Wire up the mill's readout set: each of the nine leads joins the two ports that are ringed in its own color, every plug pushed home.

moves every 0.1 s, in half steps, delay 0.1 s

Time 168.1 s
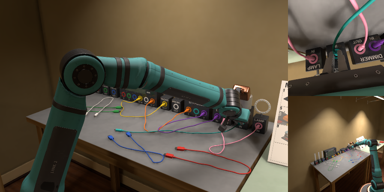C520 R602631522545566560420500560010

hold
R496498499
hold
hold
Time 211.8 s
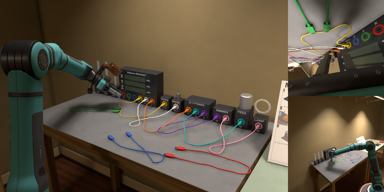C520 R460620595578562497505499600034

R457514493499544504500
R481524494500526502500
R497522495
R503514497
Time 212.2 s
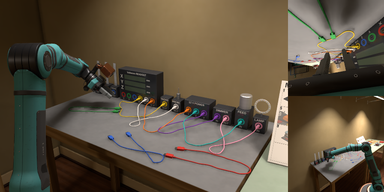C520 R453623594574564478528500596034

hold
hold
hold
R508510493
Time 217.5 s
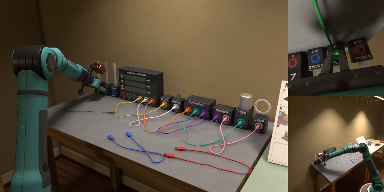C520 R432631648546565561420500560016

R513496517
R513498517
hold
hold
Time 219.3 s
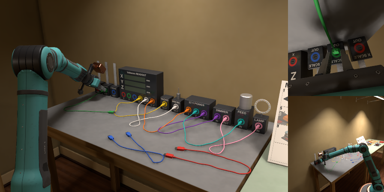C520 R432629648546564561420500560026

R511454382503554497500
R524470370503566497500
R535484366503576495500
R539492363501580494500
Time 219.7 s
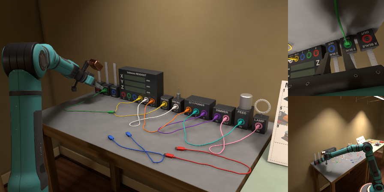C520 R433621628563563546442499581033

R538494361501582494500
R538494359499580494500
R538494359499582494500
R538494363499580494500
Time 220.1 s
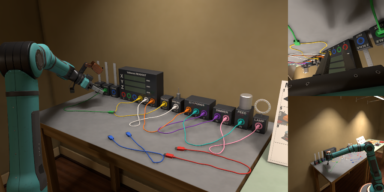C520 R439620605578560514483499598033

R533498374497574493500
R530502390497564495500
R525514423497544495500
R520524455498526498500
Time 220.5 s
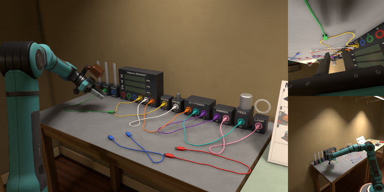C520 R444620587580558485519499598033

R513524478
hold
hold
hold
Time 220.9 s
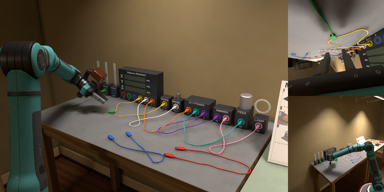C520 R446624582578557476530500595033

hold
R507510495
R516526493
R525546489500502500500
R529556488
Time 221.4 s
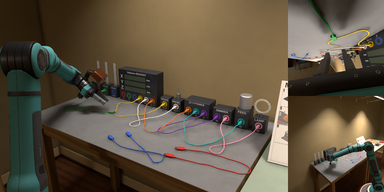C520 R448627581578557476530500595033

R524554491
R516548493
R507532495
R503520497
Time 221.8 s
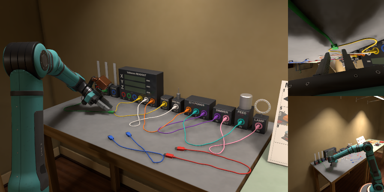C520 R452636580578557475531500595033

hold
hold
hold
R500498498500500500467
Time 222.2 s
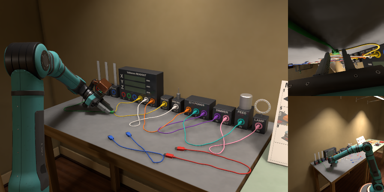C520 R452638580578557475531500595033

hold
hold
hold
hold
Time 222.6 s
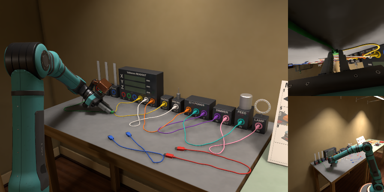C520 R452638580578557475531500595016

hold
R498474498
R500448500500496500500
R505420513500482500500
R514408530500462500500
R520420549500440500500
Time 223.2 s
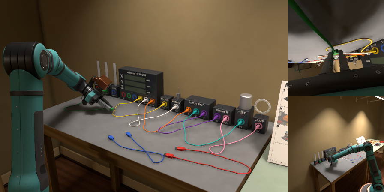C520 R452630581579557479526500597016

R524442558502426498500
R527466567502418498500
R528482569502416498500
R528492571502414500500
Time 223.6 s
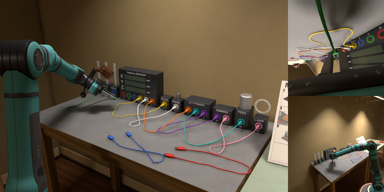C520 R457621591581557511486500599016

R526500571502414500500
R524506569502414500500
R524514569502416500500
R530530568502430500500
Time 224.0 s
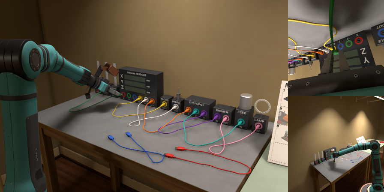C520 R461621604567558547442501581016

R535542567502446500500
R533546556502468500500
R526540540
R516524522
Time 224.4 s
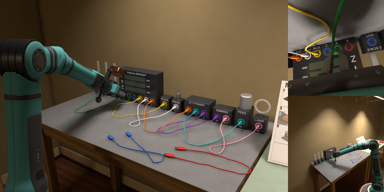C520 R467628614550557565421500561016

hold
hold
hold
hold
R502498502
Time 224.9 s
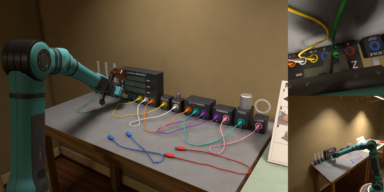C520 R468631616549557565420500560016

R505496505498500502500
R507496508
R509496508
R508496510
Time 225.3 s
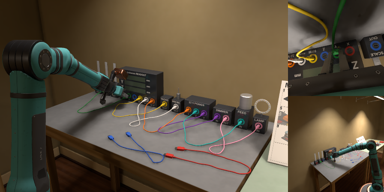C520 R469631618549558565420500560016

R508496510
R508496510
R508496510
R510496510
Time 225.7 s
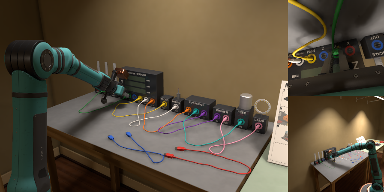C520 R470631619549559564420500560016

R512496513
R512496513
R512496513
R510496512
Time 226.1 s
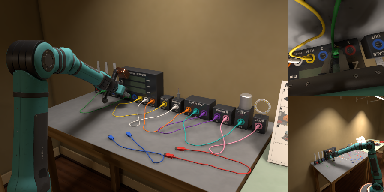C520 R471631620549559564420500560016

hold
hold
R503496503
R499496496504500499510
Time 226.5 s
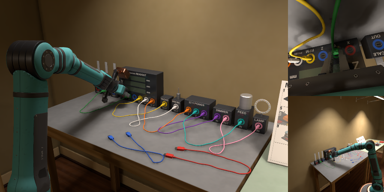C520 R471631620548560564420500560016

R497496493
R497496493502500498500
hold
hold
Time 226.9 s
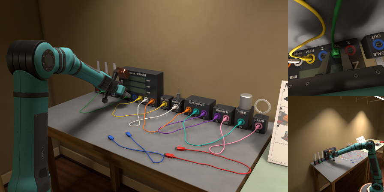C520 R471630620549559565420500560026

R499496496
hold
hold
hold
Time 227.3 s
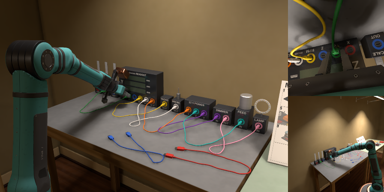C520 R471630620549559565420500560026

hold
R491480486
R482462468500498500500
R478450438495492503500
R483450415490486508507
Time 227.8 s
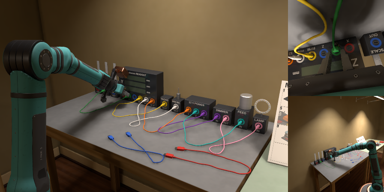C520 R469626616548559565419500559026

R495464407483480511500
R506476407481476512500
R510488406481474512500
R513490401481470510500
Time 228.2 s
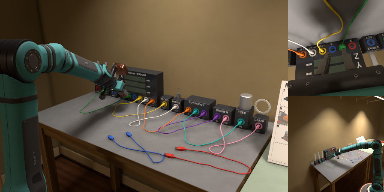C520 R469622601536568564413500549033

R513492390484466509500
R516492379487462505500
R516492368489460504500
R519494355491458502500
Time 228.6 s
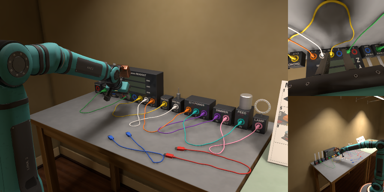C520 R472621581520575563405500531033

R520494347493454503500
R522496341498452502500
R522496339502452500500
R523496337506452499500
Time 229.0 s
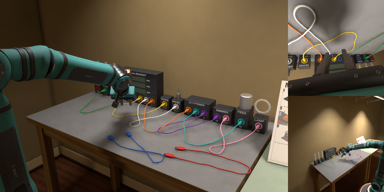C520 R475621559505576565400500508033

R523494337510452500500
R521496343516454501500
R520496351522456505500
R519496363525460507500
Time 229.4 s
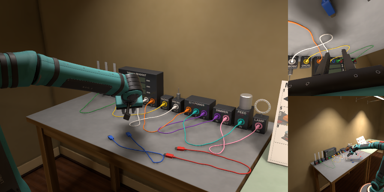C520 R478620529485570570402500478033

R519500375527462510500
R513510402523470509500
R507524440515480507500
R500528473507490504500
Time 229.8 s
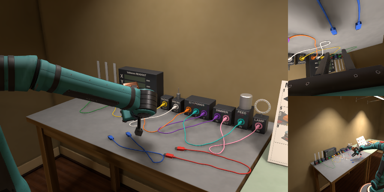C520 R481621512469558575408501461033

hold
hold
hold
hold
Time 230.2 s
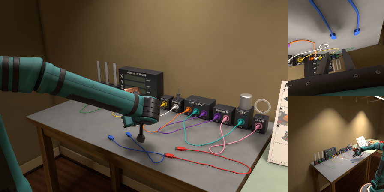C520 R481624511467557575409500460033

hold
hold
R498500500
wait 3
R496512507
R492528517
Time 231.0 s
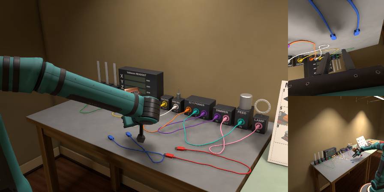C520 R481624511467557575409500460033

R489546524
R486556526
R488556520
R491548514
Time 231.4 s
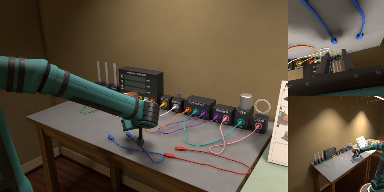C520 R479632515467557575409500460033

R497534505
R498520502
hold
hold
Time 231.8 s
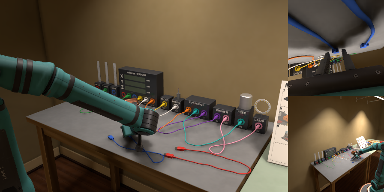C520 R478638517467557575409500460033

hold
R498498500500500500467
hold
hold
hold
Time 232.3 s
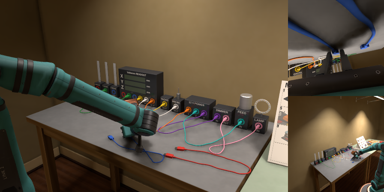C520 R478638517467557575409500460016

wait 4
R498474500
R499448504498504500500
R496426528491522496500
R494424556483542494500
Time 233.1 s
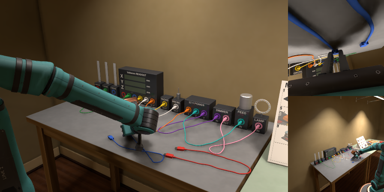C520 R479633517468558575408500461016

R493438582475558493500
R493454592473566494500
R493468599477566495500
R495476601482562496500
